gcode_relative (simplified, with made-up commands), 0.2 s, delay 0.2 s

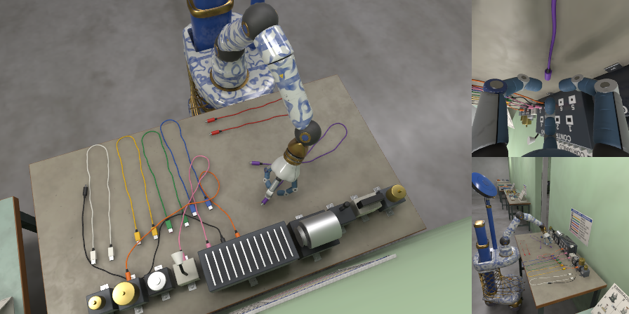R 599 -43 45, 31 -45 -84, 95 14 27, 30, tips 0 -23 133, 20 12 133, -20 11 133. Base. Camera 857 -287 1086, -37 16 -92, 34 94 2

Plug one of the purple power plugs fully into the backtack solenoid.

G91 G1 X0.4 Y-1.2 Z-0.6 A0.0 B0.0 C-0.2 S30.2
